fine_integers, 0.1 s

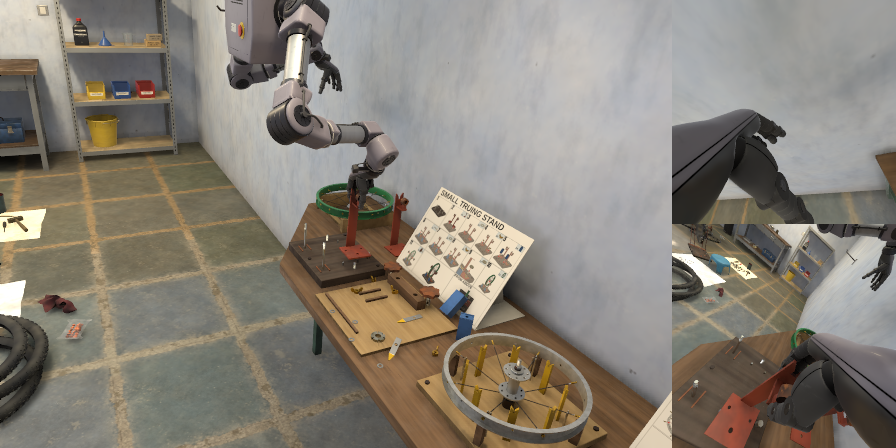R 202 -301 249, 1 -1 -100, 3 100 0, 36, tips 15 21 124, 23 72 125, 5 72 125, -12 43 56, -28 40 51. L 440 420 451, 0 0 -100, -93 -38 0, 96, tips 15 12 123, 26 -105 124, 5 -106 125, -16 -106 122, -40 -102 103. Base. Camera -554 -1599 871, 42 80 -42, 90 -44 6
20236,-30051,24869,484,31313,-80,3634,1527,2107,12440,2276,7237,12546,500,7246,12541,-1176,4273,5602,-2771,3996,5056,43962,41961,45109,-26035,17532,-32,9600,1502,1200,12308,2592,-10544,12443,500,-10621,12530,-1612,-10635,12168,-3973,-10204,10317,0,0,0

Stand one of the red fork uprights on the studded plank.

19143,-30286,23969,211,31315,-79,2169,1868,5559,11215,2175,5422,12047,500,5526,11921,-1167,4281,5605,-2750,4003,5050,43988,41952,45122,-26030,17527,-35,9600,1501,1195,12310,2592,-10540,12445,500,-10616,12531,-1612,-10634,12168,-3972,-10201,10319,-5,29,0
